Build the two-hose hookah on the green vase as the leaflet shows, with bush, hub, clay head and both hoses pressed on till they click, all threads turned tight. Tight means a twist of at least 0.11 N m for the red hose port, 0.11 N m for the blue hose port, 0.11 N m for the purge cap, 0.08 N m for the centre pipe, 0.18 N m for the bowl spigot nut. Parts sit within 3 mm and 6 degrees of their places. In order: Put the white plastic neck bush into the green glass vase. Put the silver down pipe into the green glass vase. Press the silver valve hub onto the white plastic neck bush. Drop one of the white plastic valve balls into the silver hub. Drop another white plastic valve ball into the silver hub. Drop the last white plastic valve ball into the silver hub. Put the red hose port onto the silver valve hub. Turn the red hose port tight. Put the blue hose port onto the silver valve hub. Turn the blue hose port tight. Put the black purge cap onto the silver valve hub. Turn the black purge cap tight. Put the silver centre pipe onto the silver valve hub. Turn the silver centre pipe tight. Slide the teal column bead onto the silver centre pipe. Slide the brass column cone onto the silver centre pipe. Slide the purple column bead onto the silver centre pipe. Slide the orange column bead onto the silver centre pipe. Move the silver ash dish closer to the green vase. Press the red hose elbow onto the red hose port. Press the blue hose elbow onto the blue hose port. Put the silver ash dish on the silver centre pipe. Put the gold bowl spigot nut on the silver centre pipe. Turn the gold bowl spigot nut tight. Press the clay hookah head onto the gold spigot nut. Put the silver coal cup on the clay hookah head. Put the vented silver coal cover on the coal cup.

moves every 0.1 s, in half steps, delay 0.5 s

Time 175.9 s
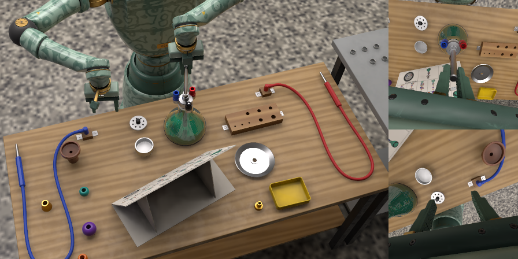C557 R432867511501600500400501490068e368807546 L500838531500600500599500513013e553775580

L498502502
hold
hold
L496504500500534498500
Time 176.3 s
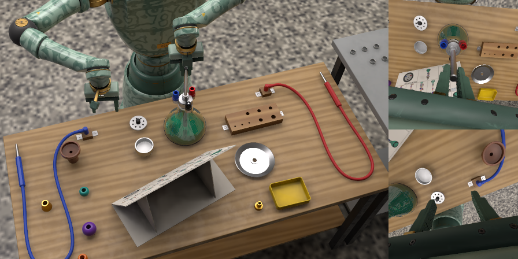C557 R432867511501600500400501490068e368807546 L500839531500600500599500513013e554775580

L496504500502572498500
L496504500502592498500
L498504502502604500500
L498506502500610500500
L496504500500610498500
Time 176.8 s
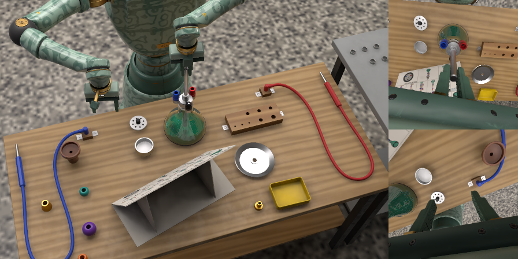C557 R432867511501600500400501490068e368807546 L500839531500600500600500510013e554776579

L496504500500610498500
L496506500500610500500
L496504500500610500500
L496504500500612500500
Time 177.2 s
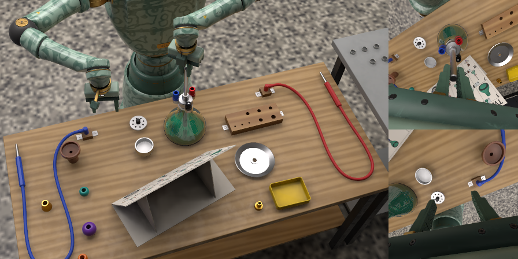C557 R432867511501600500400501490068e368807546 L500839531500600500581500441013e558785576

L496504500500612500500
L496502500500610500500
L496502500500610502500
L496502500500608502500
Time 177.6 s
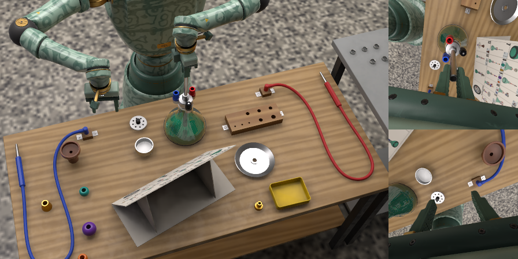C557 R432867511501600500400501490068e368807546 L500839531500600500510500401013e559795573

L496502500500598502500
L498500500500582502500e496510497
L498500500500548502500
hold
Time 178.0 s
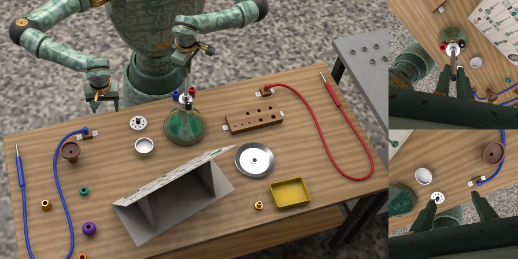C557 R432867511501600500400501490068e368807546 L500839532500600500432500426013e558803571

L496500500
hold
hold
hold
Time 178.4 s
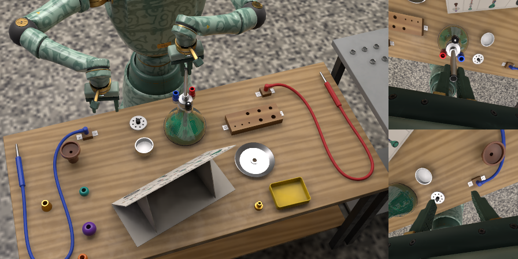C557 R432867511501600500400501490068e368807546 L500839532499600500401499484013e558807570

hold
hold
hold
hold
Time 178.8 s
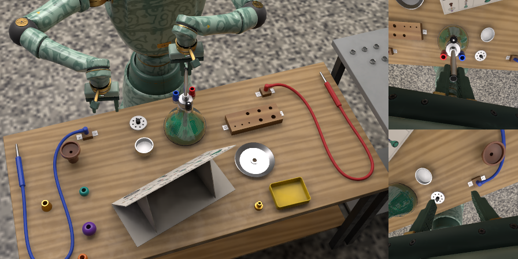C557 R432867511501600500400501490068e368807546 L500839532499600500401499487013e558807570

hold
L496502500500500500510
L496502498500500500509
L498500498
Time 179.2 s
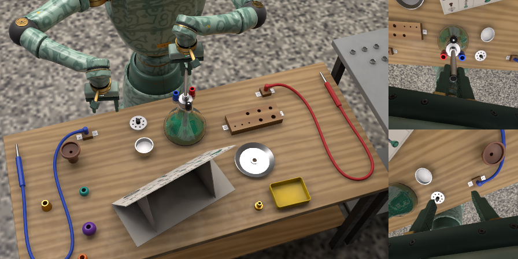C557 R432867511501600500400501490068e368807546 L500839532499600500401499486013e558807570

hold
L500498502500494500500
L500498502500464500500
L500498500500430500500
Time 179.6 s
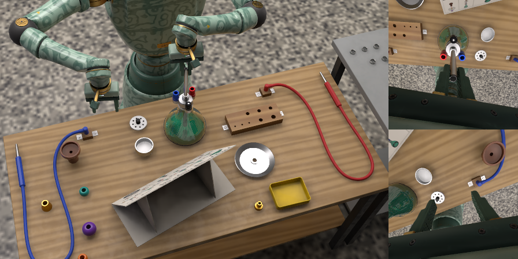C557 R432867511501600500400501490068e368807546 L500840532500600500401500487023e557807570

L500498502498408500500
L500498502498398502500
L500498502498392502500
L502498500500390500500
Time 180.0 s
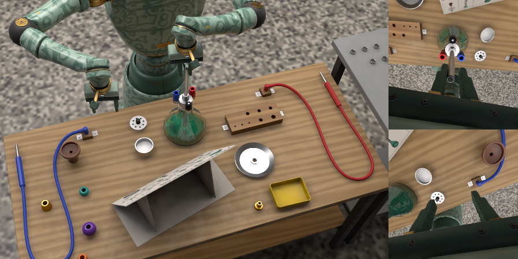C557 R432867511501600500400501490068e368807546 L500840531500600500402500481022e558806570

L502498502500392500500
L500498502498392500500
L500498502498392500500
L500498502500392502500
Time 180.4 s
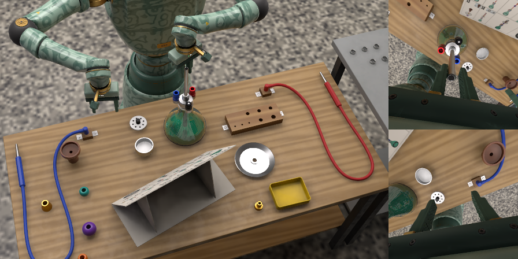C557 R432867511501600500400501490068e368807546 L500840531499600499431499428022e559799572

L500498502500390502500
L500498500498390500500
L500498500498392500500
L500498502500396500500
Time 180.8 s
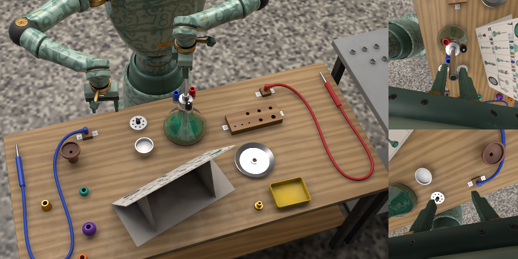C557 R432867511501600500400501490068e368807546 L500840531500600499509499400022e558788575

L500498502500406500500e485476512
L500498502498424500500e495490505
L500498502500460500500
L500498502500488500492
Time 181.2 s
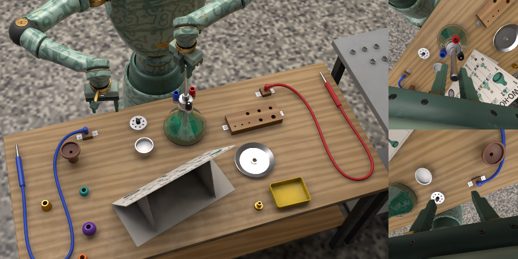C557 R432867511501600500400501490068e368807546 L500840531500600499586499449022e554776579

hold
L500500500500502500494
hold
L496498502500508500494
